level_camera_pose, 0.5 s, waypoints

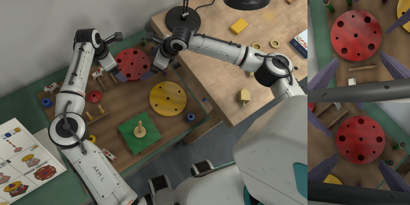R 31 811 467, -36 92 13, 34 0 94, 116. L -103 812 451, 24 96 16, 54 0 -84, 116. Base. Camera 871, 6 94 35, 100 -7 0
R508703367464592513534500594116 L474703363524596516554500416116 B500500500

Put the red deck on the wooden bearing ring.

R506710367464592513534500594116 L476711363
